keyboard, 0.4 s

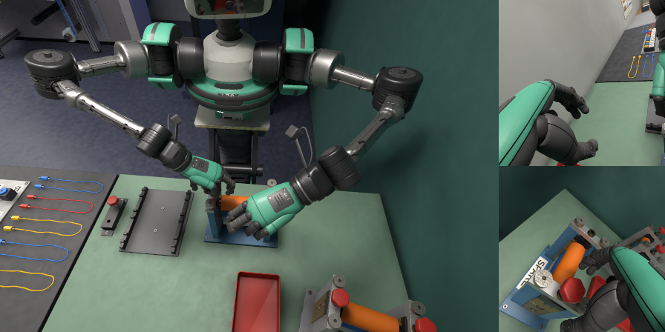R -97 596 397, -1 100 0, 100 1 -5, 78, tips 15 1 124, 23 94 126, 6 93 125, -10 40 66, -22 39 60. L -4 495 251, -40 91 8, 78 30 54, 38, tips 15 -20 125, 24 -73 125, 6 -74 125, -10 -40 66, -22 -39 60. Base. Camera 849, 1 78 62, 100 -1 0

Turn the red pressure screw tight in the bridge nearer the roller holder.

R> d1 w10 x37 thumb 0 15 0 index 0 -15 0 middle 0 -16 0
